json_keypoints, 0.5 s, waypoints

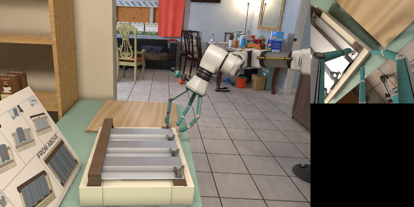R 614 -82 83, 40 16 -90, -84 -33 -43, 59, tips 0 -41 201, 29 17 199, -29 17 199. Base. Camera 517 854 483, 18 -93 -32, -98 -21 4
{"arm": {"points": [566.7, -101.2, 191.3, 647.5, -69.2, 99.6, 580.8, -95.5, 65.9], "thumb": [0.0, -41.0, 200.6], "index": [28.9, 16.9, 199.4], "middle": [-29.0, 16.9, 199.5]}, "base": [0.0, 0.0, 0.000]}

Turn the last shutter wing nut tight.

{"arm": {"points": [552.7, -75.4, 191.2, 630.4, -44.7, 97.7, 569.3, -68.7, 67.1], "thumb": [0.0, -30.2, 198.9], "index": [29.1, 17.1, 199.6], "middle": [-29.4, 17.0, 199.5]}, "base": [0.0, -0.2, 0.000]}
